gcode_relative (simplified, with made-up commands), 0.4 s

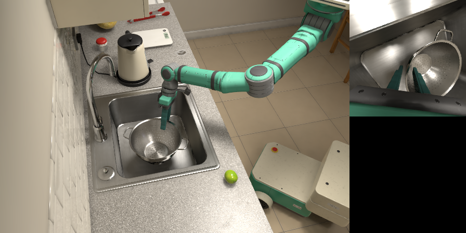R 512 551 840, -5 31 -95, -21 92 32, 34. Camera -79 1409 2018, 36 -58 -73, -85 -53 0

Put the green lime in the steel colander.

G91 G1 X-6.4 Y-17.0 Z71.0 A-0.2 B-0.1 C-0.8 S34.2
